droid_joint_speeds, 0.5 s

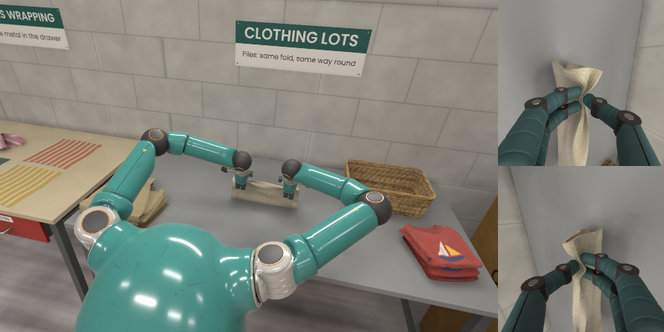R joints 119 79 -83 113 -112 67 68, 624 -225 117, 60 1 -80, -80 0 -60, 0, tips 0 -10 145, 12 7 144, -12 5 146. L joints 139 34 -99 88 -105 76 90, 627 -22 120, 60 12 -79, 80 0 61, 0, tips 0 11 145, 12 -7 145, -12 -6 145. Torso joints 359. Base. Camera -377 -259 828, 84 18 -52, 23 -97 4

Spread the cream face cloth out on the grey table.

[-0.14, 0.13, -0.08, 0.42, -0.42, -0.03, 0.41, 1.00, 0.000, 0.000, 0.000, 0.000, 0.000, 0.000, 0.000, 0.000, 0.000, -0.04, 0.03, -0.07, 0.43, -0.28, 0.04, 0.47, 1.00, 0.000, 0.000, 0.000, 0.000, 0.000, 0.000, 0.000, 0.000, 0.000, 0.003, 0.000, 0.000, 0.000]
